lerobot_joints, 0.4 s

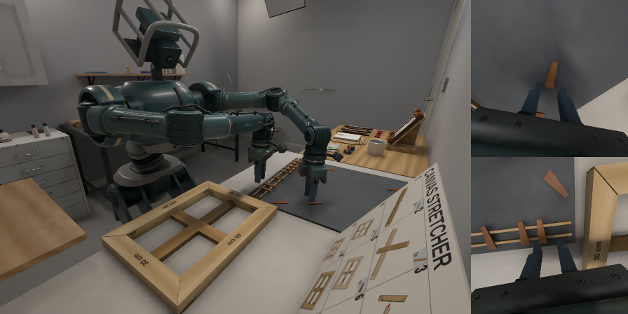R joints 90 -9 -95 78 92 -85 79, 394 132 67, 0 -1 -100, 12 -99 1, 28. L joints 96 24 -112 68 102 -75 78, 571 163 40, 0 1 -100, 60 -80 0, 31. Torso joints 307. Base. Camera 757 -507 422, -56 75 -35, 80 60 0
{"right_j1.pos": 90.3, "right_j2.pos": -8.5, "right_j3.pos": -95.4, "right_j4.pos": 77.6, "right_j5.pos": 91.6, "right_j6.pos": -85.1, "right_j7.pos": 79.4, "right_grip.pos": 25, "left_j1.pos": 96.0, "left_j2.pos": 24.0, "left_j3.pos": -111.8, "left_j4.pos": 68.0, "left_j5.pos": 102.2, "left_j6.pos": -74.5, "left_j7.pos": 78.1, "left_grip.pos": 28, "t1.pos": 307.2, "forward.pos": 0.0, "left.pos": 0.0, "turn_left.pos": 0.0}

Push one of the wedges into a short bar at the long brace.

{"right_j1.pos": 87.8, "right_j2.pos": -11.3, "right_j3.pos": -96.9, "right_j4.pos": 75.0, "right_j5.pos": 89.9, "right_j6.pos": -83.4, "right_j7.pos": 85.2, "right_grip.pos": 25, "left_j1.pos": 95.6, "left_j2.pos": 23.9, "left_j3.pos": -111.8, "left_j4.pos": 67.9, "left_j5.pos": 101.9, "left_j6.pos": -74.1, "left_j7.pos": 78.3, "left_grip.pos": 28, "t1.pos": 307.3, "forward.pos": -0.2, "left.pos": -0.2, "turn_left.pos": 0.0}
